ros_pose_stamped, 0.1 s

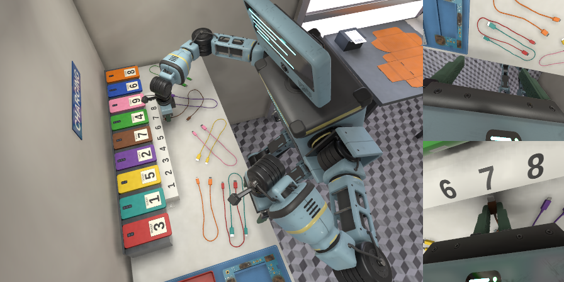R 559 -262 890, 1 1 -100, 0 -100 -1, 15. L 368 298 1092, 1 1 -100, -2 -100 -1, 110. Base. Camera 565 502 1857, -15 -51 -85, -96 28 0
right_pose: {position: {x: 0.5591, y: -0.2623, z: 0.8900}, orientation: {x: -1.000, y: 0.002, z: -0.005, w: 0.004}}
right_gripper: {position: 0.0147}
left_pose: {position: {x: 0.3676, y: 0.2982, z: 1.0925}, orientation: {x: -1.000, y: 0.008, z: -0.004, w: 0.006}}
left_gripper: {position: 0.1100}
base: {forward: 0.0000, left: 0.0000, turn_left: 0.000}

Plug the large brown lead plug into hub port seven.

right_pose: {position: {x: 0.5606, y: -0.2639, z: 0.8901}, orientation: {x: -1.000, y: 0.002, z: -0.004, w: 0.004}}
right_gripper: {position: 0.0000}
left_pose: {position: {x: 0.3677, y: 0.2982, z: 1.0924}, orientation: {x: -1.000, y: 0.008, z: -0.004, w: 0.006}}
